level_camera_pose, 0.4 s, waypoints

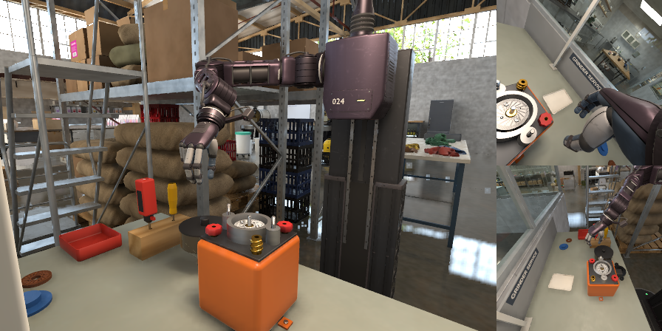R -94 126 553, 0 100 -2, -41 -2 -91, 39, tips 13 13 105, 20 65 105, 6 65 105, -8 33 55, -18 33 50. Base. Camera 409, 0 18 98, 100 0 0
R477532388500600498459498409039t500500500i500500500m500500500r500500500l500500500 B500500500

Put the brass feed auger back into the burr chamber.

R474541388499600500439500421039
